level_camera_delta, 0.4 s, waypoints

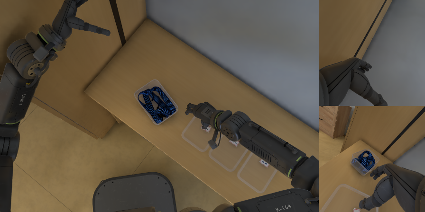R 132 946 194, -10 99 -4, -69 -4 73, 63, tips 13 1 105, 20 78 105, 6 77 105, -8 34 56, -18 33 50. L -124 528 357, 98 13 13, 6 43 -90, 81, tips 13 10 103, 18 -89 104, 3 -89 105, -11 -90 102, -24 -88 86. Camera 1033, 0 97 25, 100 0 0

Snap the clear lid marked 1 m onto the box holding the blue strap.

R535545479504482492517t500488499i500511499m500512500r500500500l501500499 L500500501500500500500
